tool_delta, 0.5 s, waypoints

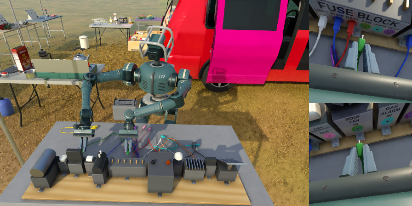R -405 819 796, -1 75 -66, -100 1 2, 12. L -138 815 794, -1 75 -66, -100 0 1, 12. Base. Camera 894, 1 52 85, 100 -2 0

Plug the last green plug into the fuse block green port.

R497499516500500500488 L495500518500500500488 B500500500
